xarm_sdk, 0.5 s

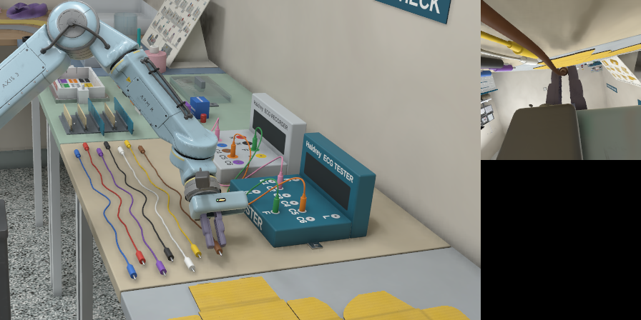R -207 -501 41, -76 0 -65, -3 -100 4, 11. Base. Camera -1291 -114 659, 87 -34 -37, -34 -94 8
arm.set_servo_cartesian([-206.7, -500.8, 41.1, 176.5, 49.6, -4.3])
arm.set_gripper_position(126)
base.move(0.0, 0.0, 0.0)

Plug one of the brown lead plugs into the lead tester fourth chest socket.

arm.set_servo_cartesian([-188.9, -531.9, 122.6, 164.6, 33.5, -24.9])
arm.set_gripper_position(4)
base.move(-0.2, 0.0, 0.0)
